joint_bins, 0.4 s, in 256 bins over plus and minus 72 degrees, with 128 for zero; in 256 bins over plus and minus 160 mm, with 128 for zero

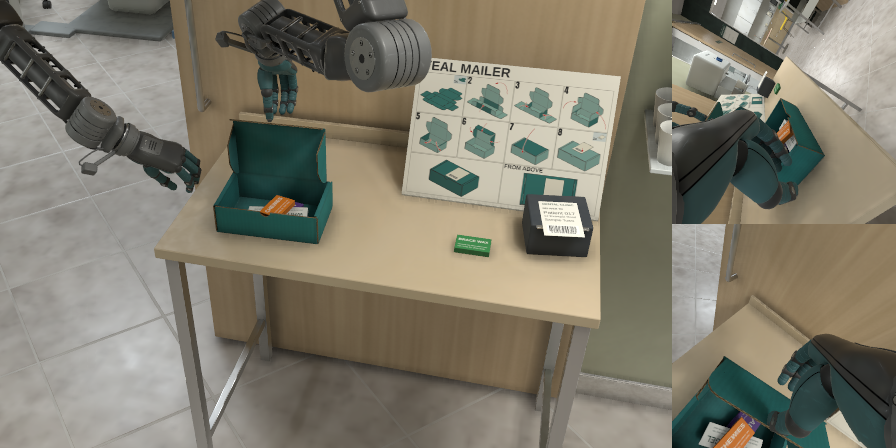R joints -40 37 -46 137 152 68 -128, 125 -109 1036, -20 -4 -98, 96 17 -20, 36, tips 15 23 124, 21 73 125, 4 74 125, -13 74 122. L joints -14 41 -94 99 97 40 -121, -15 40 908, 43 -6 -90, -16 98 -14, 21, tips 15 -29 124, 21 -65 125, 4 -65 125, -12 -66 121. Torso joints 658. Base. Camera -1163 -774 1807, 75 31 -59, 38 -93 -1

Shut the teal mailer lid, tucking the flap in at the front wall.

123 130 126 121 116 117 138 123 128 124 128 128 131 128 128 130 129 128 131 128 128 128 128 128 128 128 128 56 128 128 128 128 128 128 128 128 128 128 128 128 128 128 128 128
